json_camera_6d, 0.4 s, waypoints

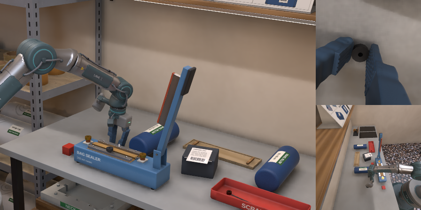R -181 161 1983, -15 90 40, -83 -33 44, 23. Base. Camera 854, 4 -94 -34
{"arm": {"position": [-0.181, 0.161, 1.983], "rotation": [-0.530, 0.268, -0.805, -0.835, -0.333, 0.438], "gripper": 0.023}, "base": [0.000, 0.000, 0.000]}

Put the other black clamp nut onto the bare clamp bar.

{"arm": {"position": [-0.175, 0.109, 1.943], "rotation": [-0.121, 0.344, -0.931, -0.983, -0.173, 0.064], "gripper": 0.000}, "base": [0.000, 0.000, 0.000]}
